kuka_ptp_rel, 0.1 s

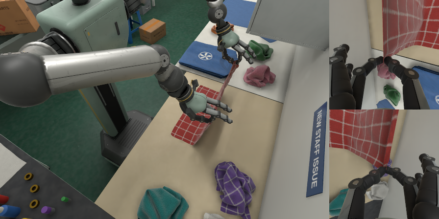R joints 123 32 -120 110 -51 -8 148, 637 -95 1040, 55 18 -82, 77 28 58, 0, tips 0 -6 142, 23 78 145, 0 6 145, -23 77 145. L joints 126 53 -123 113 -57 -10 142, 632 272 1038, 57 -5 -82, -82 8 -57, 0, tips 0 9 146, 23 -78 145, 0 -7 147, -23 -77 145. Torso joints 706. Base. Camera 689 -464 1592, -32 49 -81, 87 49 -4

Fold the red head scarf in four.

R: PTP_REL {A1 -0.99, A2 -0.34, A3 -0.23, A4 -1.21, A5 0.67, A6 -0.27, A7 -0.88}
R: GRIP(0.2)
L: PTP_REL {A1 -1.06, A2 -0.56, A3 -0.05, A4 -1.22, A5 0.85, A6 -0.23, A7 -0.65}
